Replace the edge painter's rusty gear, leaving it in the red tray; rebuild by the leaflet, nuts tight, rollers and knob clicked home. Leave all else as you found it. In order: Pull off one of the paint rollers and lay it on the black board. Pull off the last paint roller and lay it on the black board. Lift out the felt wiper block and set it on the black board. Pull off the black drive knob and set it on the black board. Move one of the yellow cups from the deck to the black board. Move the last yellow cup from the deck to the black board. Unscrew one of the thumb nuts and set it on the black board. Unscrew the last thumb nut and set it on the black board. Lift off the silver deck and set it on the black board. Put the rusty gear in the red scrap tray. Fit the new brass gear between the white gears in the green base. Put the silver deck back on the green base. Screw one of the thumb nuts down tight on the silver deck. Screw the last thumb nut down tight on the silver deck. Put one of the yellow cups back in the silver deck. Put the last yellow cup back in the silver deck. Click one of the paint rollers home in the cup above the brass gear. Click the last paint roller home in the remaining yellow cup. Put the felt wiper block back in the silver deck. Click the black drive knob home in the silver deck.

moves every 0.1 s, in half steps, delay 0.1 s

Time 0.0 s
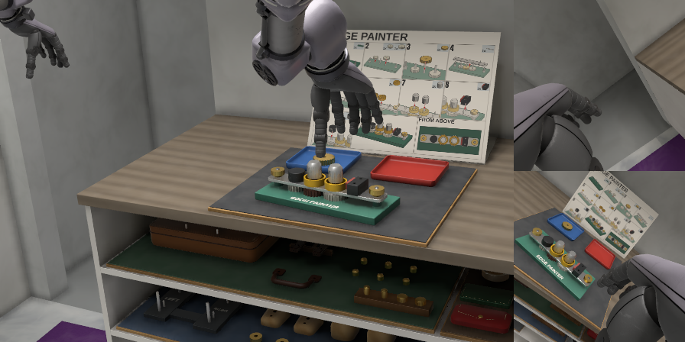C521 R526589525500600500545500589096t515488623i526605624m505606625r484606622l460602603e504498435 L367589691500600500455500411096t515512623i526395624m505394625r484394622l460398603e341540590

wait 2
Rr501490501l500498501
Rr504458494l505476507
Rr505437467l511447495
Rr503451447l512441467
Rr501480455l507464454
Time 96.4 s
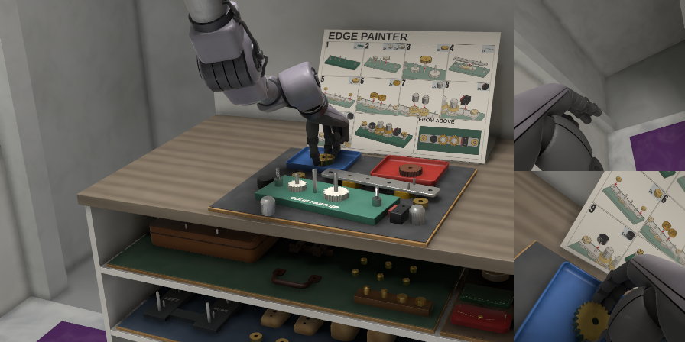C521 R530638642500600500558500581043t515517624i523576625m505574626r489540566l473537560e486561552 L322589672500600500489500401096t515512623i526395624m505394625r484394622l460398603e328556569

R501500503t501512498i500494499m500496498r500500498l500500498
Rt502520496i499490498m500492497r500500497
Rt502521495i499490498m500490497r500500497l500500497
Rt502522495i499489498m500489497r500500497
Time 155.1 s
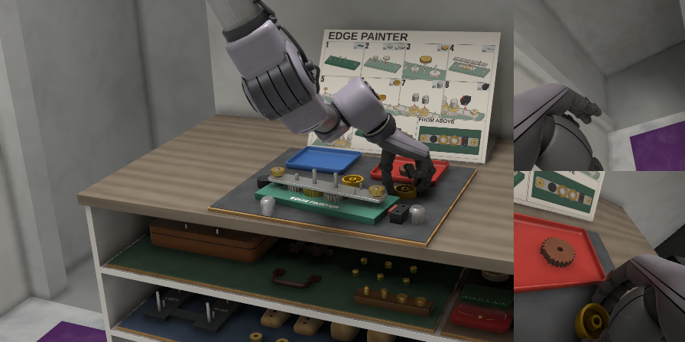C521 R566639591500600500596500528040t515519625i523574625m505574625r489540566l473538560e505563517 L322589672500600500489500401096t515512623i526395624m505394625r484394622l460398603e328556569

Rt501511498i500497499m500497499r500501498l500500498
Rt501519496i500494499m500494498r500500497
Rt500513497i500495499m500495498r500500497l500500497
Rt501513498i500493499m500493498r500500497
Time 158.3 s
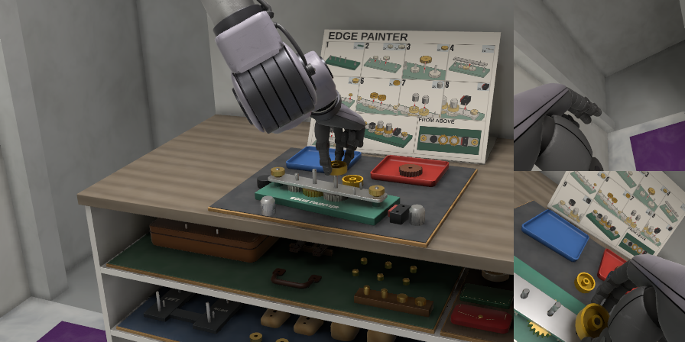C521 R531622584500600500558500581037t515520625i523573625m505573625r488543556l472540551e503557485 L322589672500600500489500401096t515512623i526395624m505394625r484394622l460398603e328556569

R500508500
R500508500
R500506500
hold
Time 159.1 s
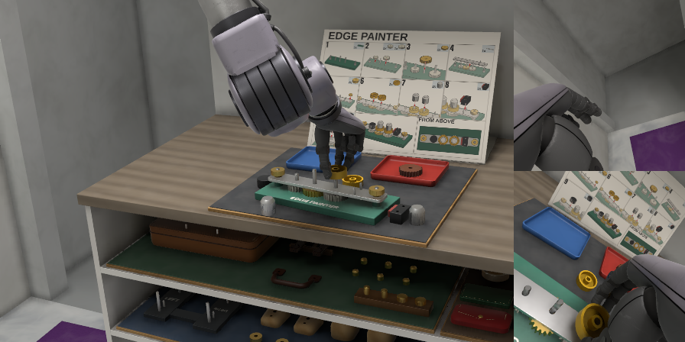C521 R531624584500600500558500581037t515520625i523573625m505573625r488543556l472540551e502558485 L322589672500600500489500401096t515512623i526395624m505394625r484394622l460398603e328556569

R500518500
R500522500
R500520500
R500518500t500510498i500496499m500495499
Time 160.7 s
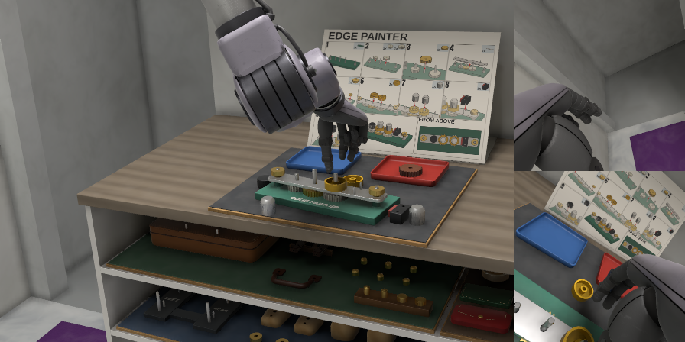C521 R535621592500600500558500581051t515514625i523580625m505580626r489540564l473539558e504560493 L322589672500600500489500401096t515512623i526395624m505394625r484394622l460398603e328556569

R531520574l500499502
R529530569
R522538554
R515542538
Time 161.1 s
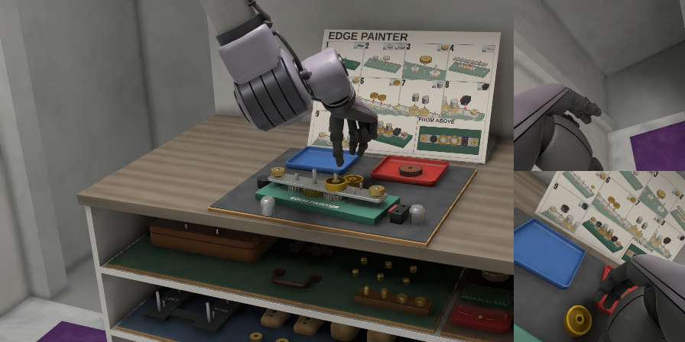C521 R541626606499600500558500581052t515513625i523580625m505580626r489540566l473538559e502564509 L322589672500600500489500401096t515512623i526395624m505394625r484394622l460398603e328556569

R509540521
R503530508
hold
R500504500
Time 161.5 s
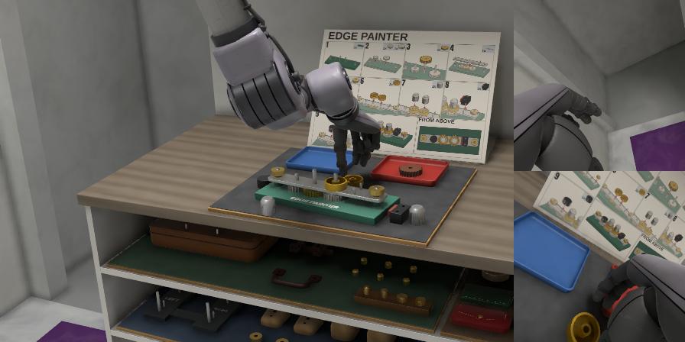C521 R542632609500600500558500581052t515513625i523580625m505580626r489540566l473538559e500565515 L322589672500600500489500401096t515512623i526395624m505394625r484394622l460398603e328556569

hold
hold
R501512496
R500524494
R500530496
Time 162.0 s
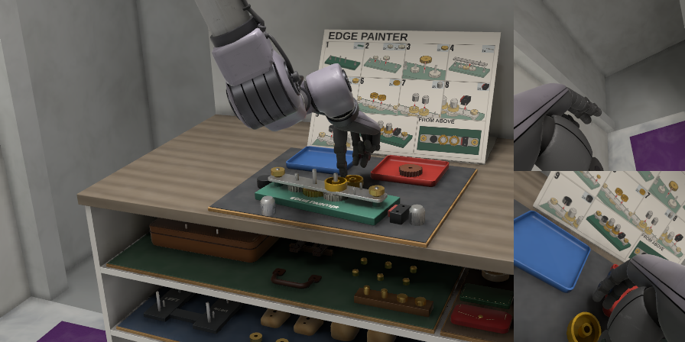C521 R542633609500600500558500581052t515513625i523580625m505580626r489540566l473538559e499565515 L322589672500600500489500401096t515512623i526395624m505394625r484394622l460398603e328556569

R500528500t500502500i500498500m500498500
R500520500t500505500i500495500m500495500
R500510500m500495500
Rt500505500i500495500m500495500
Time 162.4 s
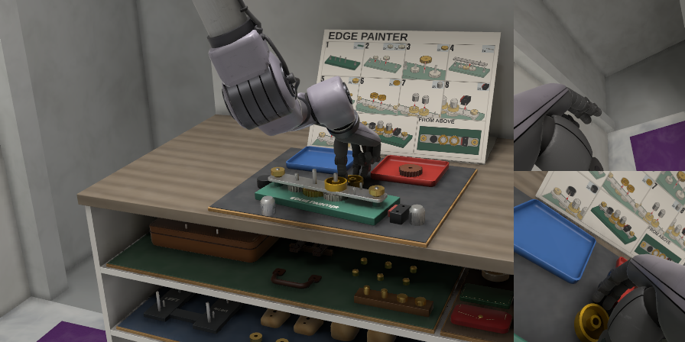C521 R542639608500600500558500581048t515515625i523578625m505578626r489540566l473538559e498566517 L322589672500600500489500401096t515512623i526395624m505394625r484394622l460398603e328556569

Rt500505500i500495500m500495500
Rt500505500i500495500m500495500
Rt501503499i500499499m500498499
R502500501t501511498i500496499m500496498r500500498l500500499
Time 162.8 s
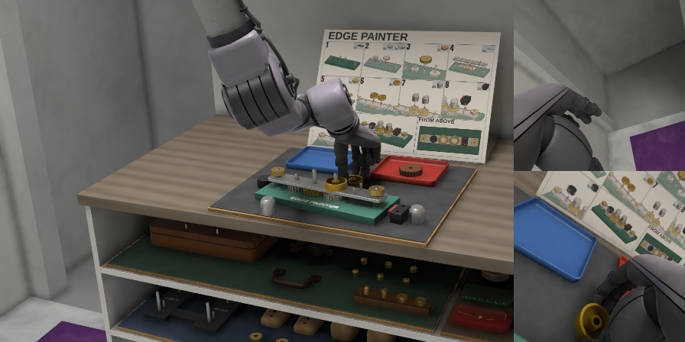C521 R542639608500600500558500581039t514519625i523573626m505573626r489540566l473538559e497566517 L322589672500600500489500401096t515512623i526395624m505394625r484394622l460398603e328556569

Rt502518496i499493498m500493497r500500497l500500497
Rt501519496i499491499m500491498r500500497
Rt501519496i499490499m500490498r500500497l500500498
Rr500500497l500500498
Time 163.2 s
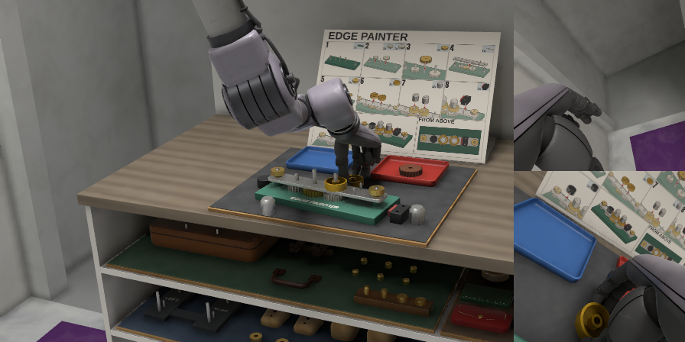C521 R542639608500600500558500581037t514521624i523573625m505573625r489540563l473538557e498566517 L322589672500600500489500401096t515512623i526395624m505394625r484394622l460398603e328556569

Ri499490498m500490497r500500497l500500498
R500498500r500501497l500500498
R500496500
R500490500t503519496i499491498r500501497l500501498
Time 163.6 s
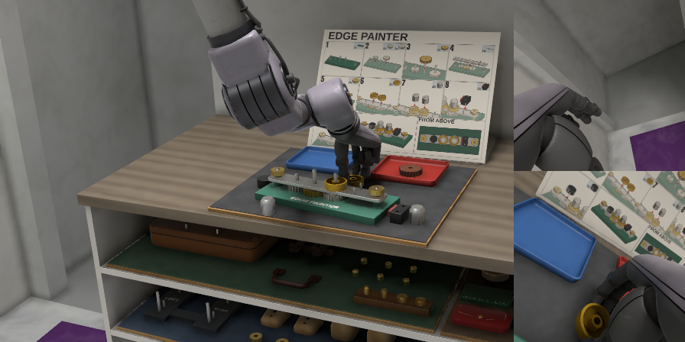C521 R542639608500600500558500581037t514520624i523572626m505573625r488541559l473538555e498566517 L322589672500600500489500401096t515512623i526395624m505394625r484394622l460398603e328556569

R500482500
R498466499
R494454493m500491497r500501499l500501498
R479440481
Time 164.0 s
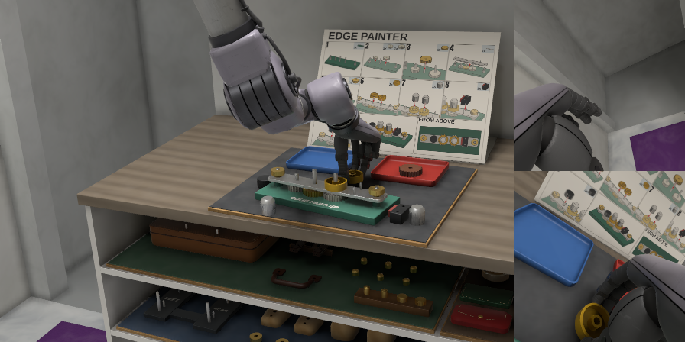C521 R542634608500600500558500581037t515520624i523572625m505572625r488542556l473539553e499565514 L322589672500600500489500401096t515512623i526395624m505394625r484394622l460398603e328556569

R463434468
R443442452
R433456442
R433476442
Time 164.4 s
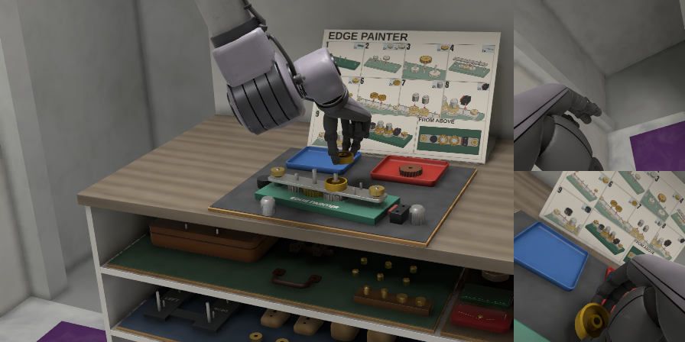C521 R535623602500600501558499581037t515520624i523572625m505572625r488543556l472539551e500564504 L322589672500600500489500401096t515512623i526395624m505394625r484394622l460398603e328556569

R440490449
R458504464
R473508477
R487506489
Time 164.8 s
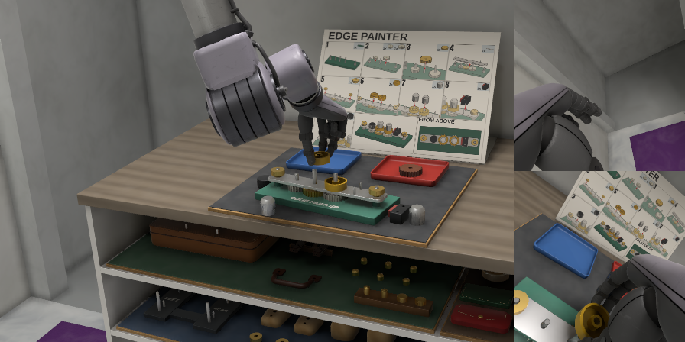C521 R523620592500600500558500581037t515520624i523572625m505572625r488543556l472539551e492564491 L322589672500600500489500401096t515512623i526395624m505394625r484394622l460398603e328556569

hold
hold
hold
R500506500
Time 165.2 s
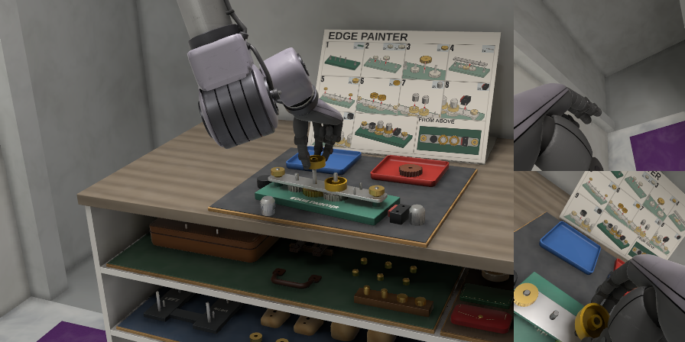C521 R522620591500600500558500581037t515520624i523572625m505572625r488543556l472539551e491564491 L322589672500600500489500401096t515512623i526395624m505394625r484394622l460398603e328556569

R498508499
R498510499
R500508500
R502508501
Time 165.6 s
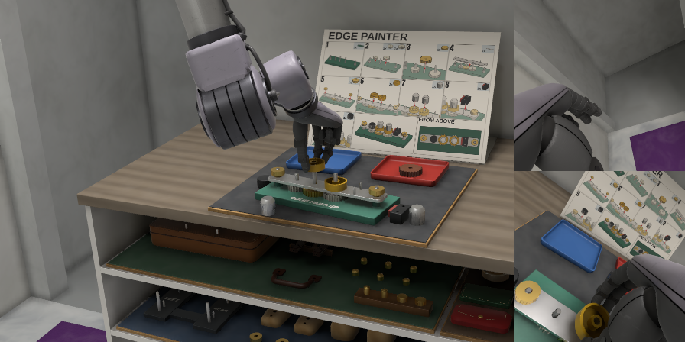C521 R521622591500600500558500581037t515520624i523572625m505572625r488543556l472539551e490564491 L322589672500600500489500401096t515512623i526395624m505394625r484394622l460398603e328556569

R500508500
hold
hold
hold
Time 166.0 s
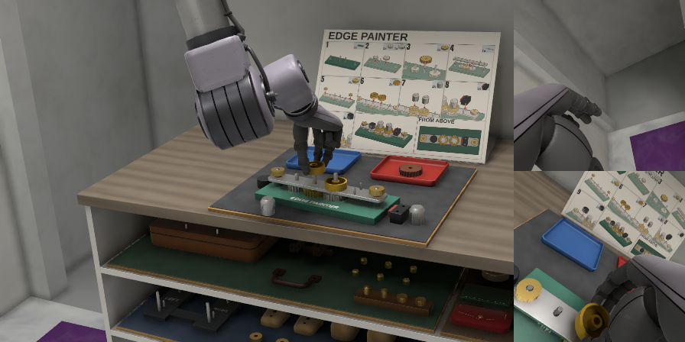C521 R521623591500600500558500581037t515520624i523572625m505572625r488543556l472539551e490565491 L322589672500600500489500401096t515512623i526395624m505394625r484394622l460398603e328556569

R500506500
R500512500
R500520500
R500522500
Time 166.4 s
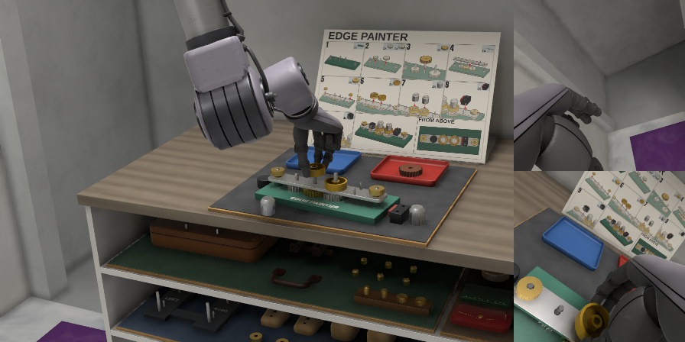C521 R521625591500600500558500581037t515520624i523572625m505572625r488543556l472539551e489565492 L322589672500600500489500401096t515512623i526395624m505394625r484394622l460398603e328556569

R500522500
R500518500t501514497i500493498m500493498l500501500
R500512500t500505499i500498499m500498499
R500508500t500499500i500501500m500501500l500499500
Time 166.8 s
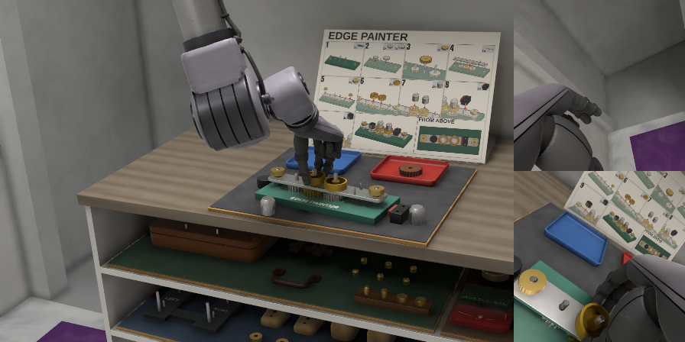C521 R521629591500600500558500581038t515520624i523572625m505573625r488543556l472540551e488566493 L322589672500600500489500401096t515512623i526395624m505394625r484394622l460398603e328556569

R500504500l500499500
R500500500i500501500m500501500
R500490500t500499500i500501500
R500478500t500497500i500503500m500503500
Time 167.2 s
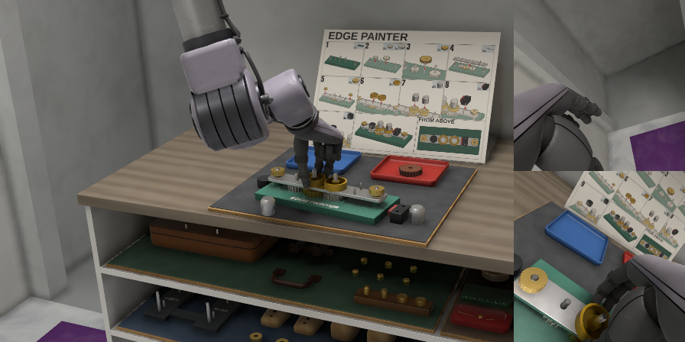C521 R521630591500600500558500581041t514518624i523574625m505574625r488543556l472539551e488566493 L322589672500600500489500401096t515512623i526395624m505394625r484394622l460398603e328556569

R500464500t500494500i501506500m500506500r500499503l500499502
R497456497t501499500i500502500m500502500r500499505l500499505
R471464487r500499505l500499506
R440480472r500499506l500499505
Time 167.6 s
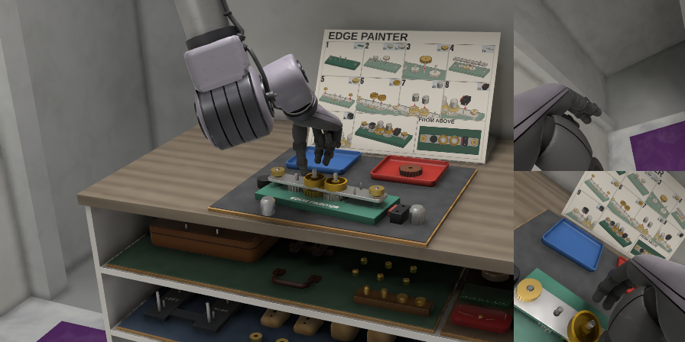C521 R520621590500600500558500581047t515515625i523578625m505578625r488541560l473538556e488565490 L323589672500600500489500401096t515512623i526395624m505394625r484394622l460398603e328556569

R415500460r500499505l500500503
R408516456t500501500r500499504l500500502
R422530463
R438538472
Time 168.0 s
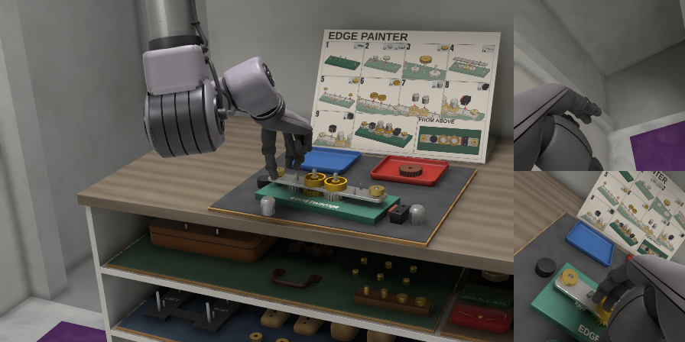C521 R504623583500600500558500581046t515516624i523577625m505577625r489540565l473538559e473565485 L322589672500600500489500401096t515512623i526395624m505394625r484394622l460398603e328556569

R463538484
R483530493500500500500
R496518499
hold
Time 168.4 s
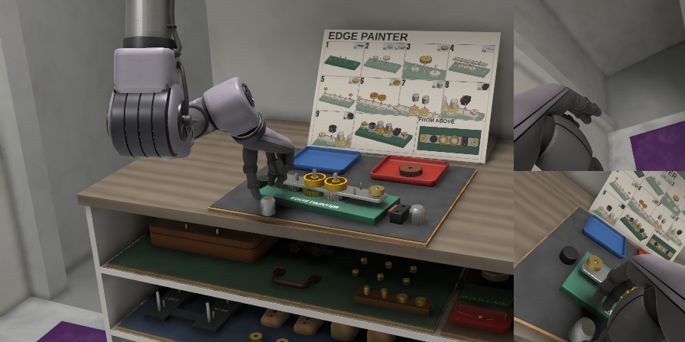C521 R497630580500600500558500581046t515517624i523577625m505577625r489540566l473538559e461564483 L322589672500600500489500401096t515512623i526395624m505394625r484394622l460398603e328556569

hold
R500500500
Rt500502500i500498500m500498500
R501508496t500505500i500495500m500495500
R501516496m500495500
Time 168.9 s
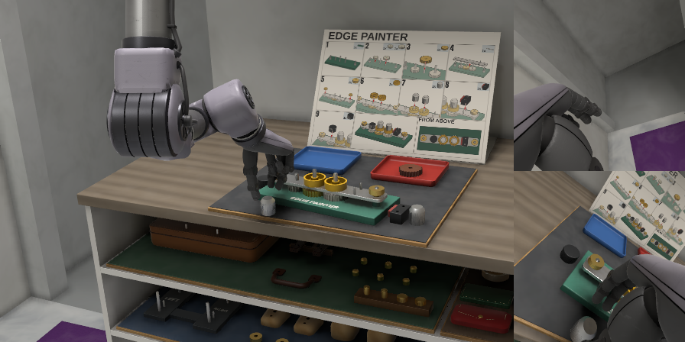C521 R497631579500600500558500581041t515519625i523575625m505575625r489540566l473538559e462564483 L322589672500600500489500401096t515512623i526395624m505394625r484394622l460398603e328556569

R501524496i500499500m500499500
R501530498t501512497i500494499m500494498r500500498l500500499
R500528500t500501500i500499500m500499500r500500501l500500501
R500520500t500509498i500495499m500494499r500500499l500500499
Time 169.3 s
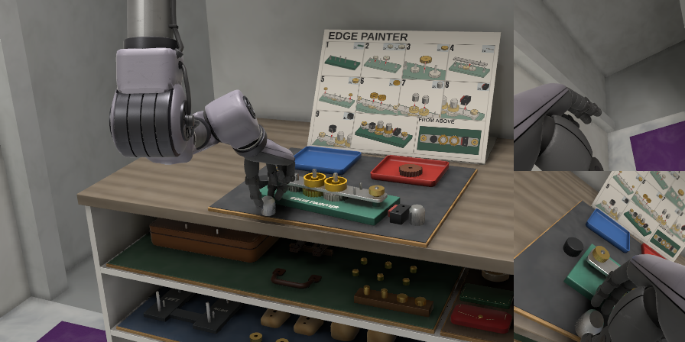C521 R497636579500600500558500581028t516527623i523570625m505570624r489540565l473538559e462565484 L322589672500600500489500401096t515512623i526395624m505394625r484394622l460398603e328556569

R500510500t499495501i500501501m500502501r500500501l500500501
R500506500t499498501i500500501m500500501
R500504500t500500501i500497500m500497500
R500504500i499494500m500495500
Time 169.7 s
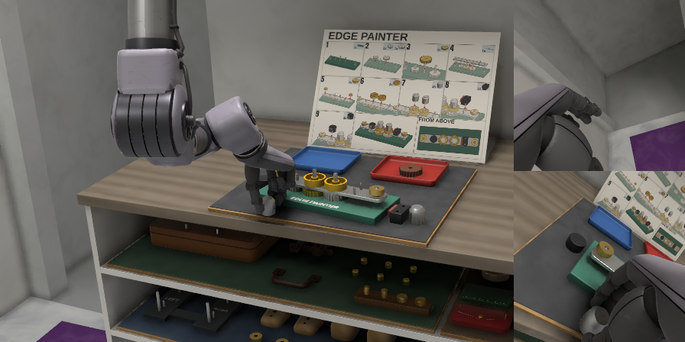C521 R497638579500600500558500581029t515525624i522569626m505569625r489540566l473538560e463565484 L322589672500600500489500401096t515512623i526395624m505394625r484394622l460398603e328556569

Rt500505500i499494500m500495500
Rt500504500i500495500m500495500
R500500500t499500500i500498500m500499500
R500500500t501511497i499493498m500495498r500500499l500500499
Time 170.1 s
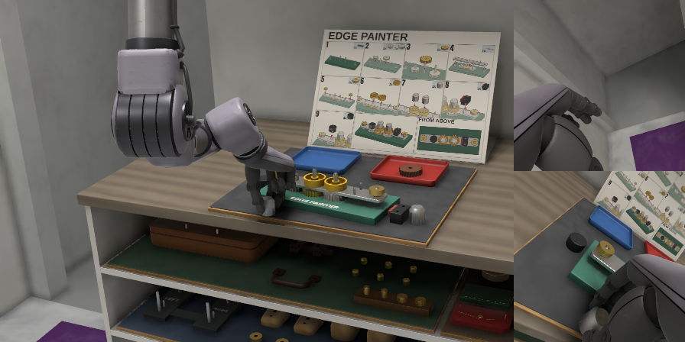C521 R497638579500600500558500581022t515527625i522565626m505565626r489540566l473538560e463565484 L322589672500600500489500401096t515512623i526395624m505394625r484394622l460398603e328556569

Rt502523492i499488496m500490495r500500497l500500497
Rt504531487i499484494m500486493
Rt504529488m500487494r500500497l500500497
Rt504529488i499484494m500486494r500500497l500500498
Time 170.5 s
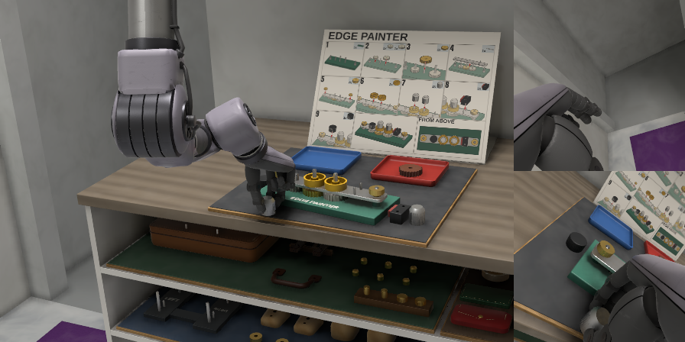C521 R497638579500600500558500581018t515530624i522564625m505564625r489540563l473538557e463565484 L322589672500600500489500401096t515512623i526395624m505394625r484394622l460398603e328556569

Rl500500498
Rr500500497l500500498
R500498500
R500494500r500501497l500501498
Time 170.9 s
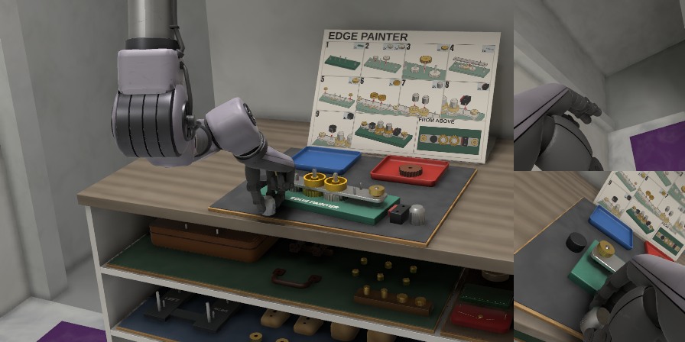C521 R497638579500600500558500581018t515530624i522563625m505564625r489540559l473538554e463565484 L322589672500600500489500401096t515512623i526395624m505394625r484394622l460398603e328556569

R500488500
R502482501
R504470501r500501499l500501498
R509454505
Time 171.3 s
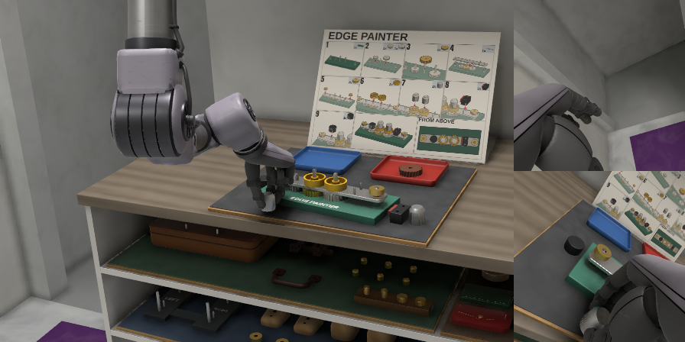C521 R498635579500600500558500581018t515530624i522563625m505564625r488541557l473539553e462565484 L322589672500600500489500401096t515512623i526395624m505394625r484394622l460398603e328556569

R524442511
R541434520r500501499l500501499
R565440532
R579454539
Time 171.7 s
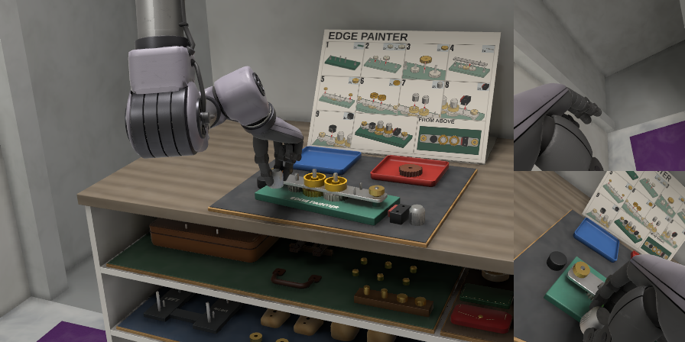C521 R504623582500600500558500581018t515530624i522563625m505564625r488542556l472540551e467565483 L322589672500600500489500401096t515512623i526395624m505394625r484394622l460398603e328556569

R575474538
R565488532
R549500523
R533506515
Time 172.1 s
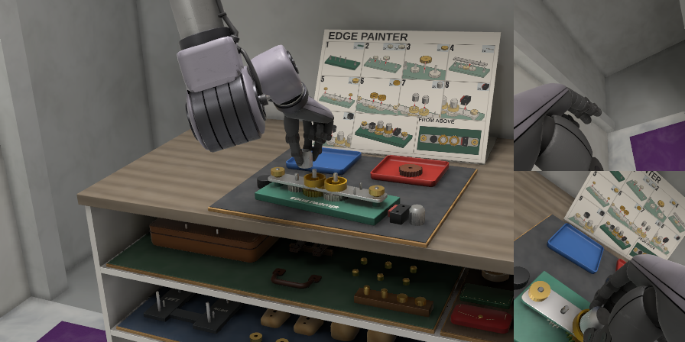C521 R519619590500600500558500581018t515530624i522563625m505564625r488543556l472540550e489564489 L322589672500600500489500401096t515512623i526395624m505394625r484394622l460398603e328556569

R515506506
hold
hold
hold
